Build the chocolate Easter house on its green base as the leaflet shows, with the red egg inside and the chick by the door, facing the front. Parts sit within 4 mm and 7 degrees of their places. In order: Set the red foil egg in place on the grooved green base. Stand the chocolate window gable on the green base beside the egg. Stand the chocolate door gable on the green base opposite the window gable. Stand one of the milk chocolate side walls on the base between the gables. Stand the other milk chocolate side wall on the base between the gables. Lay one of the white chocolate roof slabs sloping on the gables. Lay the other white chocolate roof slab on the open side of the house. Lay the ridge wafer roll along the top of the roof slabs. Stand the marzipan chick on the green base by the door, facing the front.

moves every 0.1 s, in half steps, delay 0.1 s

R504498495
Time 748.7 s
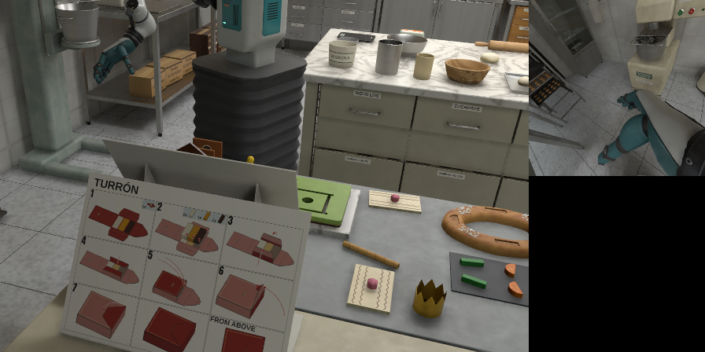C527 R379632676517566427402519494096t515488623i521606624m504606625r487607622l472604602e378543766

hold
R504500495500502497500
R507502495500504494500
R508504496498506490500
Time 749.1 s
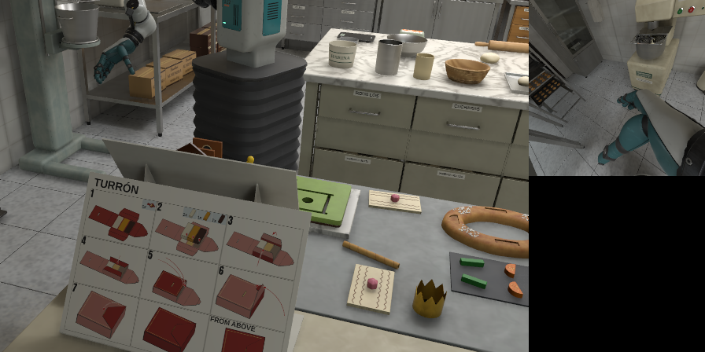C527 R379633676517566427402521496096t515488623i521606624m504606625r487607622l472604602e378544767

R510504498498506487500
R514506496497508482500
R518508494497512476500
R521508494496514473500
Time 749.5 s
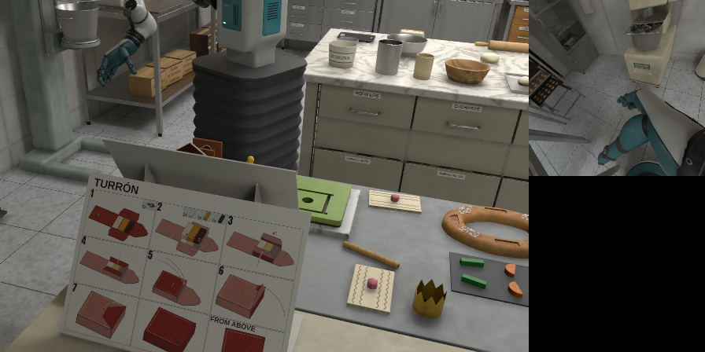C527 R382634676521561424406534501096t515488623i521606624m504606625r487607622l472604602e378546769

R525506495493514471500
R528504492490516465500
R532504487491518461500
R533500483489520457500
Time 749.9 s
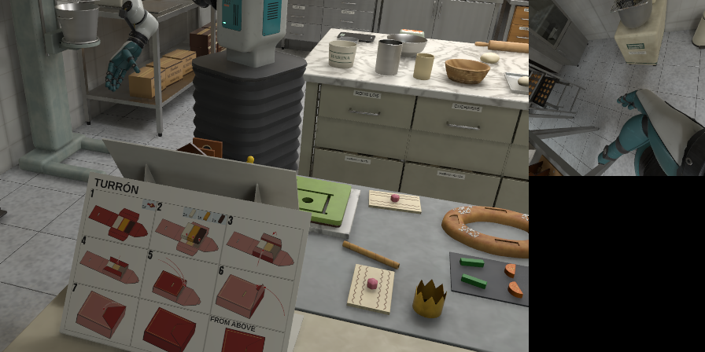C527 R387635675525550417418556509096t515488623i521606624m504606625r487607622l472604602e378552773

R535496480487522453500
R535490477486524449500
R536484473483524446500
R534476469480526444500
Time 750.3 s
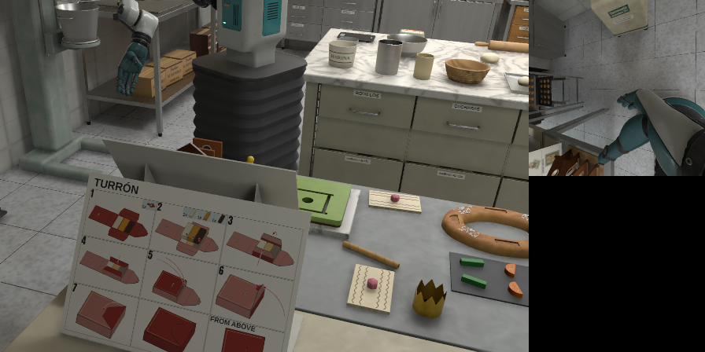C527 R394633671525531408446583514096t515488623i521606624m504606625r487607622l472604602e379562778

R531470463477528441500
R522462461476528438500
R516454459473528436500
R509448458470530433500
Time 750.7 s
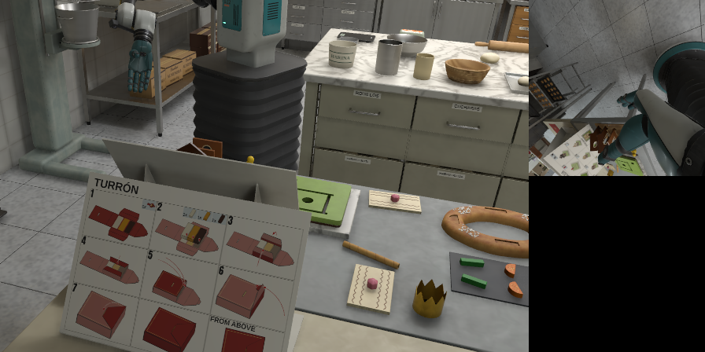C527 R398624664513505401490599504096t515488623i521606624m504606625r487607622l472604602e382573782

R498440459468532429500
R487436463468532429500
R473434464467534428500
R462436471465534426500
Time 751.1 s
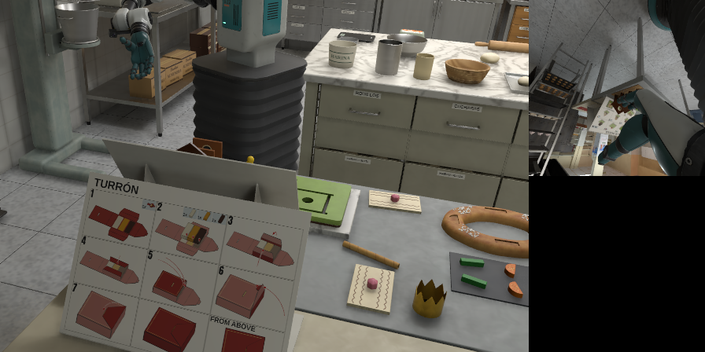C527 R394610657484482403540589477096t515488623i521606624m504606625r487607622l472604602e385585784

R450436476464534425500
R436442483464536425500
R427448491462536424500
R415458499461538425500
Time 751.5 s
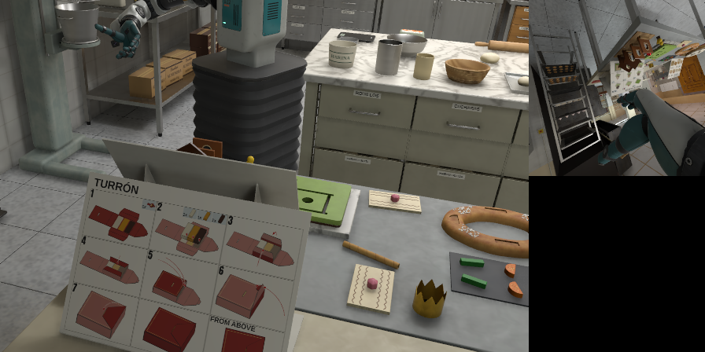C527 R378597655448477418569546444096t515488623i521606624m504606625r487607622l472604602e390598785

R404468508460540427500
R395478519457544427500
R386490530457548430500
R383504540462554434500e536572473
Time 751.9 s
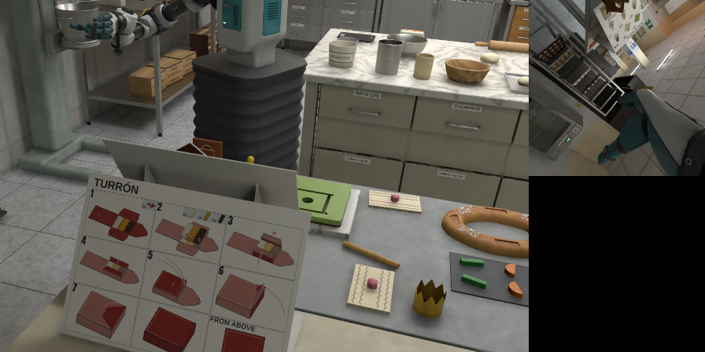C527 R355593661417493445556488418096t515488623i521606624m504606625r487607622l472604602e397613782

R393520546470554443500e533564470
R411530550478554452500
R429534550485550461500
R443538549491548464500
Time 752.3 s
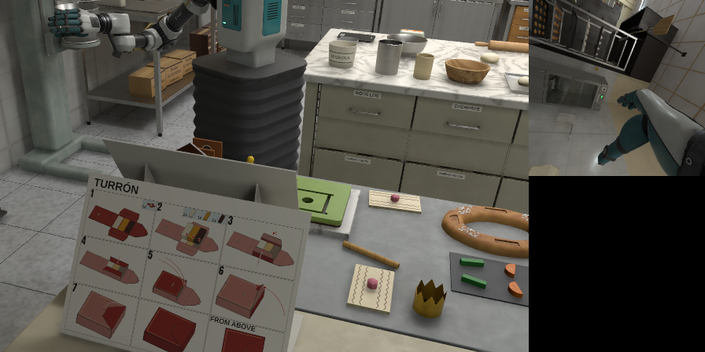C527 R334601674405520478512459410096t515488623i521606624m504606625r487607622l472604602e402624776

R457540548497544466500
R470542545502538470500
R481542541506534471500
R489544538509532471500
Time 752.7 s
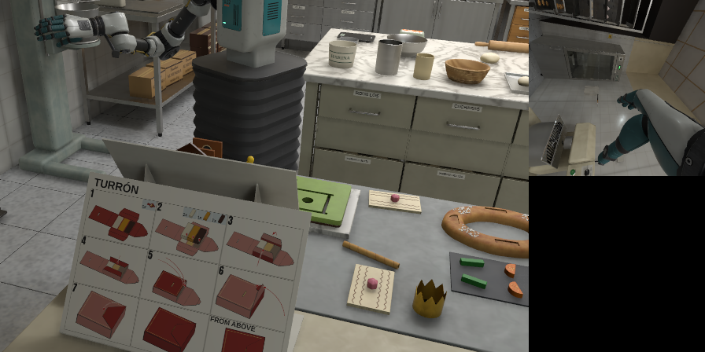C527 R326612685410543505476460411096t515488623i521606624m504606625r487607622l472604602e405630770

R496544533509528471500
R504544529508524472500
R509542526509520474500
R515540523509516474500
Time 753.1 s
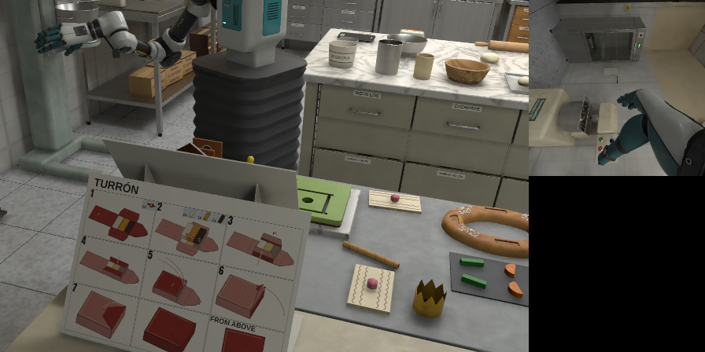C527 R327623692423560523454473416096t515488623i521606624m504606625r487607622l472604602e407635764

R517534517511514475500
R520532514509512476500
R519528511508510478500
R519524511507508480500
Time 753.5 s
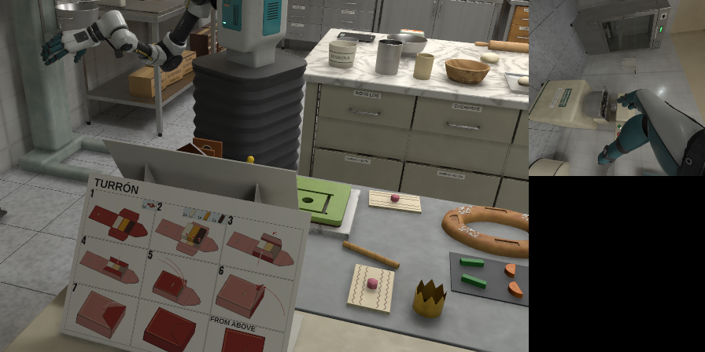C527 R331631697437570533443487419096t515488623i521606624m504606625r487607622l472604602e409637760

R519520508507506482500
R517516504506504487500
R516514503505504488500
R513510503503502490500
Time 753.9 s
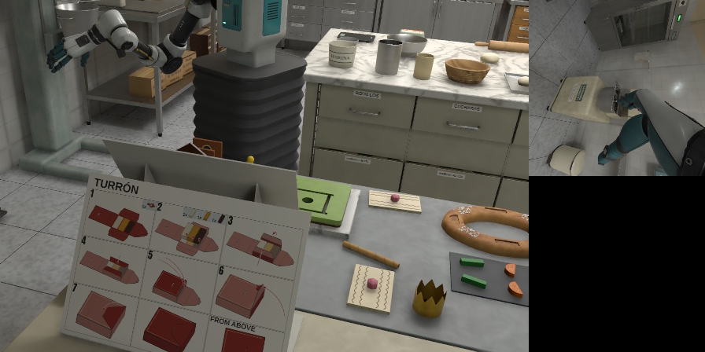C527 R335635699447575538439497421096t515488623i521606624m504606625r487607622l472604602e409639757

R510504501502502494500
R506500500503502497500
hold
hold
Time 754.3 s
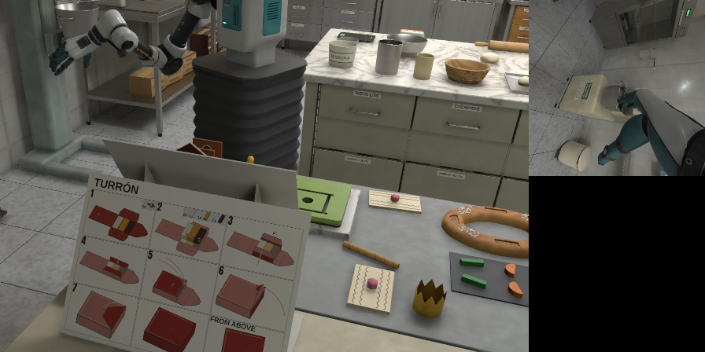C527 R336636699450577540438500421096t515488623i521606624m504606625r487607622l472604602e409639756

hold
hold
R503496497
R505494497
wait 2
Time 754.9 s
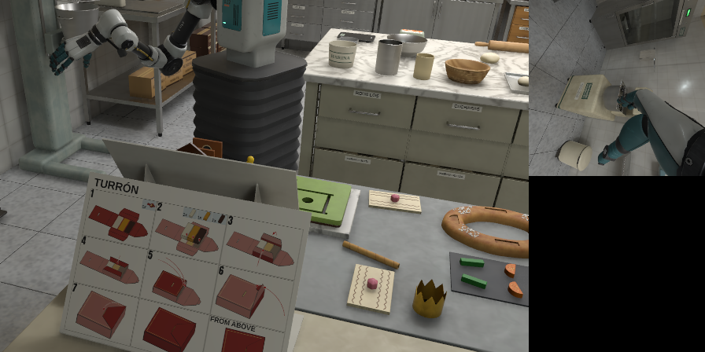C527 R336636699450577540438500422096t515488623i521606624m504606625r487607622l472604602e410640755

hold
B500501500
B499504501
R503498497 B499509502
B498514503
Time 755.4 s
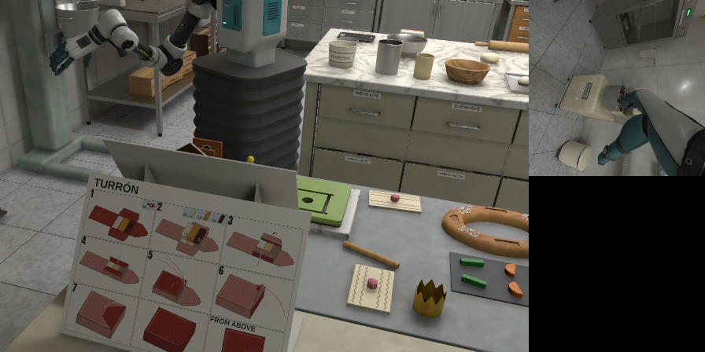C527 R337636698450577540438500421096t515488623i521606624m504606625r487607622l472604602e411640754

B497519505
B497524506
B496529507
B495534507
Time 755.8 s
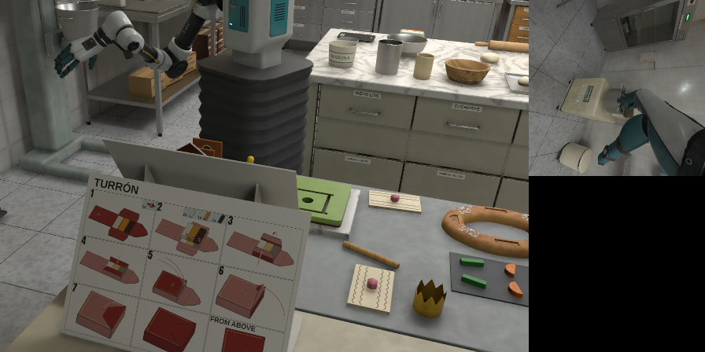C527 R345636691449577539439500421096t515488623i521606624m504606625r487607622l472604602e419640747

B495537508
B494542510
B493545511
B493550512
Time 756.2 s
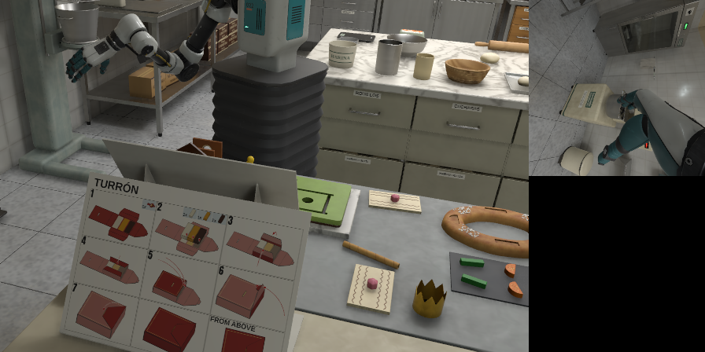C527 R360636679448577538441500419096t515488623i521606624m504606625r487607622l472604602e433640736

B493553512
B492555512
B492557513
B491560514
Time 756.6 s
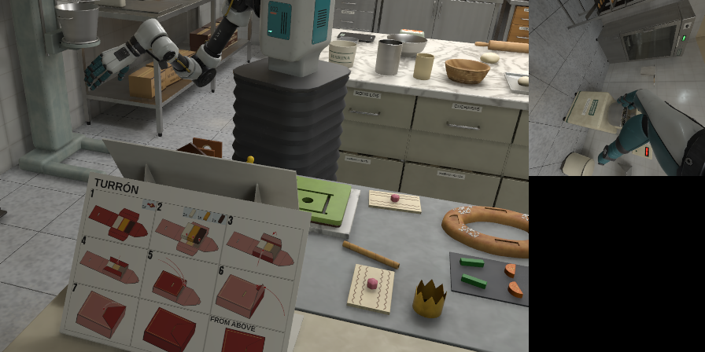C527 R381636662447577536444500417096t515488623i521606624m504606625r487607622l472604602e452640722

B491563515
B491563515
B490565515
B490567515
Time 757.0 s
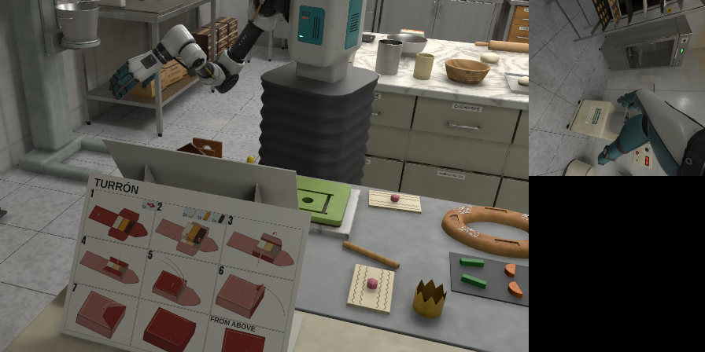C527 R406636644445577534448500415096t515488623i521606624m504606625r487607622l472604602e475640707

B490568516
B490567516
B490567516
B490567515
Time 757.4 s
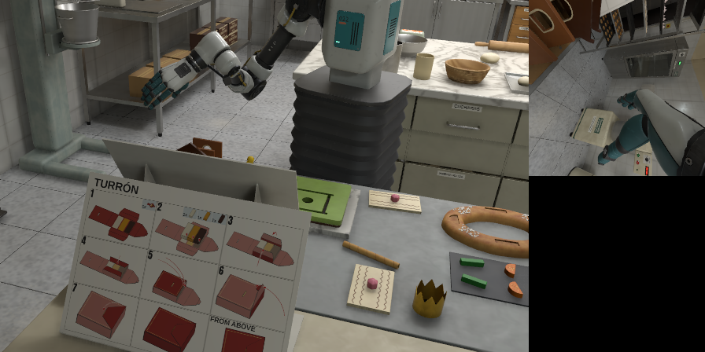C527 R434636625444577531452500412096t515488623i521606624m504606625r487607622l472604602e500640691

B490565515
B490563515
B491563515
B491561514
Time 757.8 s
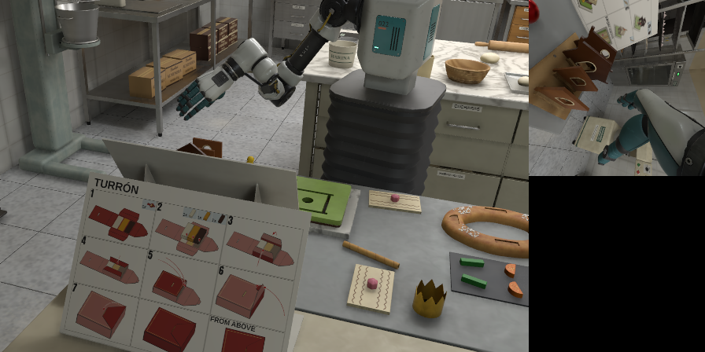C527 R462636609442577528456500410096t515488623i521606624m504606625r487607622l472604602e524639678

B491559514
B492557513
B493553512
B493549511
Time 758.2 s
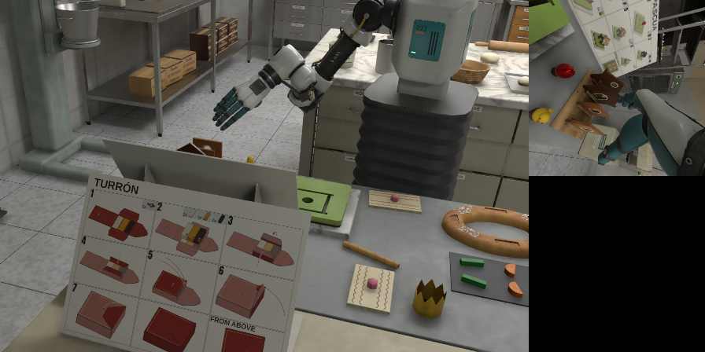C527 R488636595441576526460500408096t515488623i521606624m504606625r487607622l472604602e546639667

B493547511
B494542510
B494539509
B495535508
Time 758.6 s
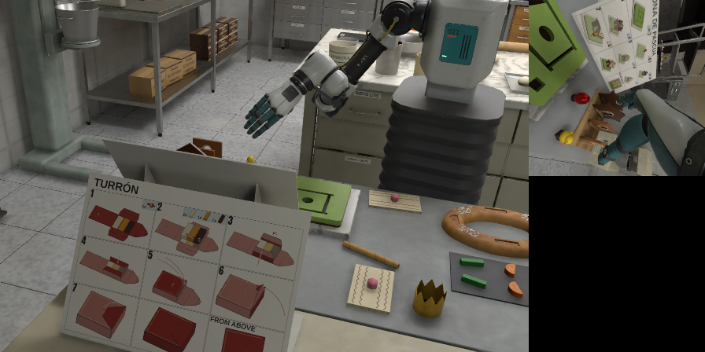C527 R507636585440577524463500407096t515488623i521606624m504606625r487607622l472604602e563639659

B496529507
B497524506
B497520505
B498515504
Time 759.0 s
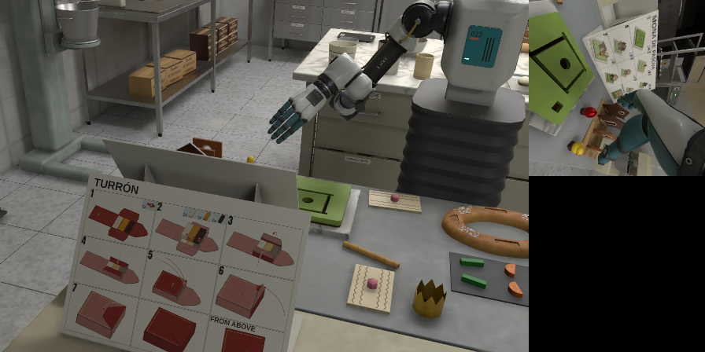C527 R520636579440577523465500406096t515488623i521606624m504606625r487607622l472604602e573639655

B498511502
B499506501
hold
hold
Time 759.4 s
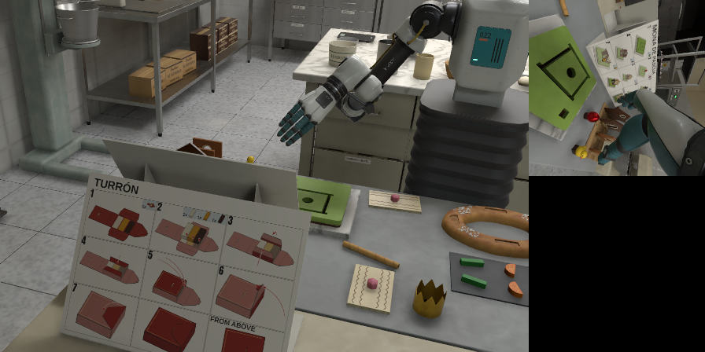C527 R525636577440577523465500406096t515488623i521606624m504606625r487607622l472604602e576639654

hold
hold
hold
hold
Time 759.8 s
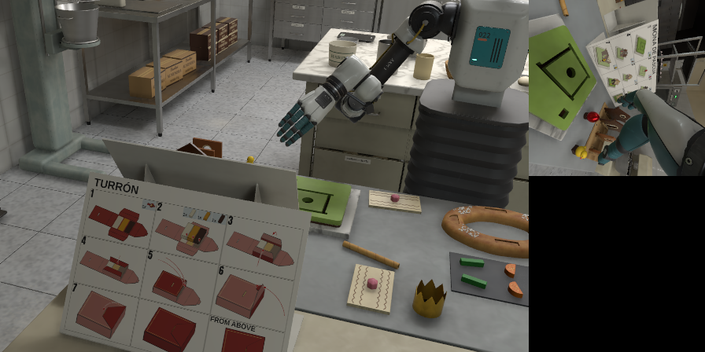C527 R524636577440577522465500406096t515488623i521606624m504606625r487607622l472604602e577640653

Rr500499500
Ri501500500m501500500r500480501l501492504
Ri502500500m502500500r501448487l503463506
Rr502437457l507439486
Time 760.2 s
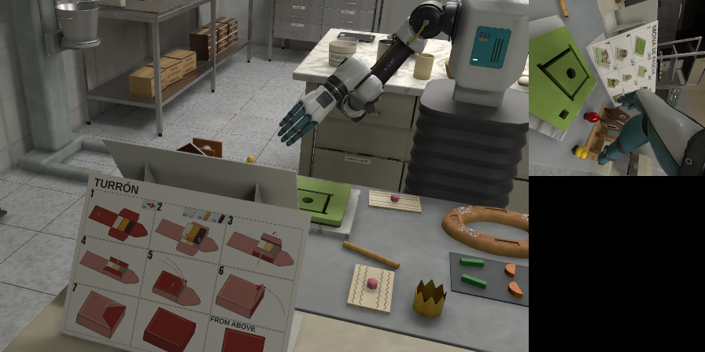C527 R524636577440577522465500406096t515488623i522606624m504606625r487595623l472600605e577640653

Ri502500500r502457447l506445457
Rr502485460l505473453
Rr501498486
Rr500500498l500501493
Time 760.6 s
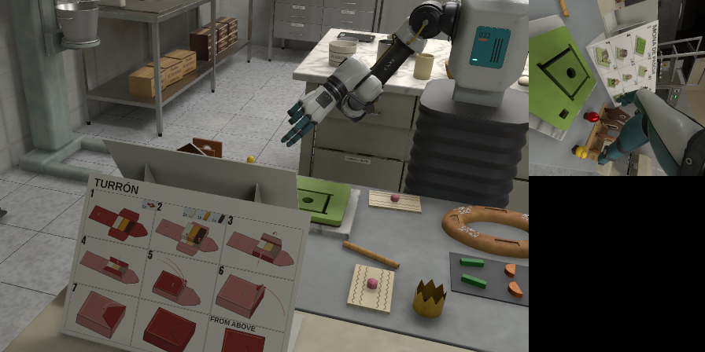C527 R524636577440577523465500406096t515488623i524605624m506606625r490540570l479538565e577640653

R501498498t500505501i500493501m500494500r500500497l500500497
R491506498500496500500t500512501i500485501m500488500l500500498
R480518496500490500500t500512501i500486501m500488500
R464532493500484500500t500513500i500489500m500488500
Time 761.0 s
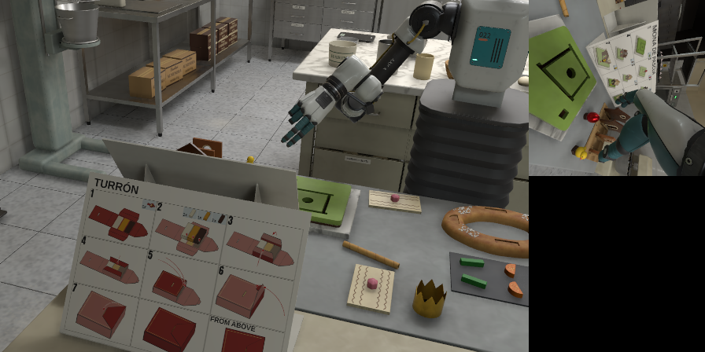C527 R523637577439577521467500406085t515496624i524594626m506598625r490540567l479539560e574637657

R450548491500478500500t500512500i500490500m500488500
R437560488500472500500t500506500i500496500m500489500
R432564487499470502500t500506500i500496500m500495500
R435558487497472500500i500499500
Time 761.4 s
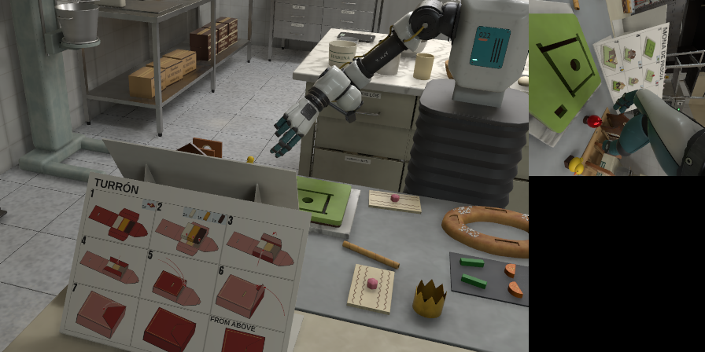C527 R511648575437577512483501401061t515508624i524584626m506584625r490540566l479539559e564626668

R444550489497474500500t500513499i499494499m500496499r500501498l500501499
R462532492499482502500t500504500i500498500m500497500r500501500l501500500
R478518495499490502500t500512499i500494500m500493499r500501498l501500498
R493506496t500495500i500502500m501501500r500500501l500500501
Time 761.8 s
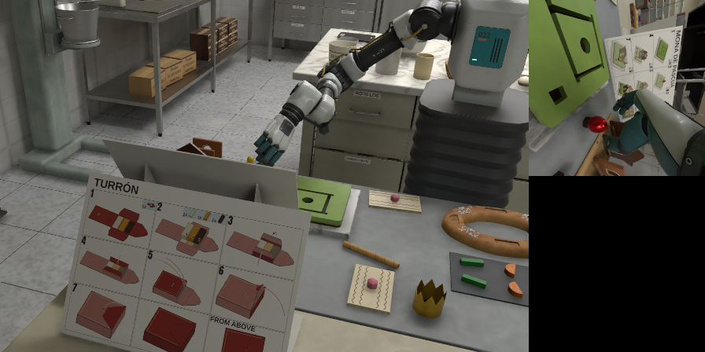C527 R500658573436576501499500400049t515516624i523581625m506581625r490540565l479539559e562623669

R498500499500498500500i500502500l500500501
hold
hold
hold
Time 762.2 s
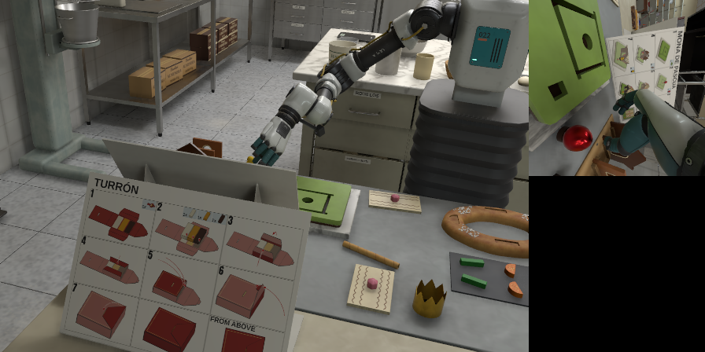C527 R499659573436576500500500400054t515512624i524582625m507582625r490540566l479539560e562623669

R506496502500504500500
R510496506500508500500
R518496513500514500500
R523496517500518500500
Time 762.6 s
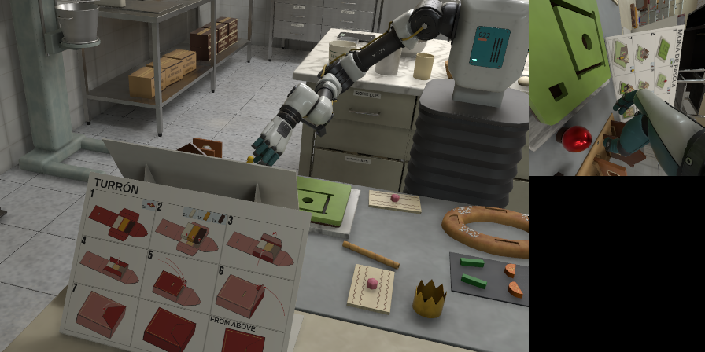C527 R500659574436577503496500400055t515512624i524582625m507582625r490540566l479539560e563624670

R527496520500524500500
R530494523500528500500
R529494522500526500500
R524496518502520501500
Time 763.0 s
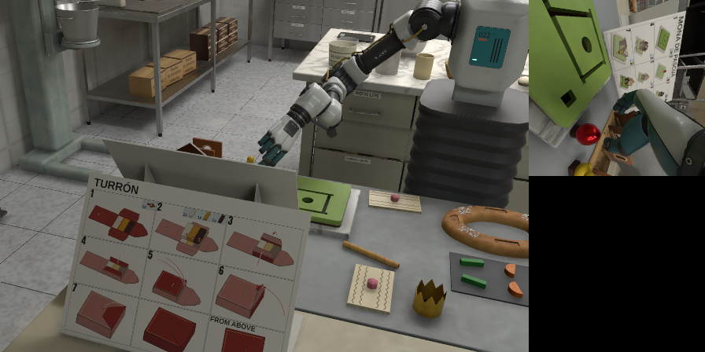C527 R506658579437577513478499402055t515512624i524582625m507582625r490540566l479539560e568628670

R515496513502514501500
R509496508501508498500
R506498502501504498500
R503498500
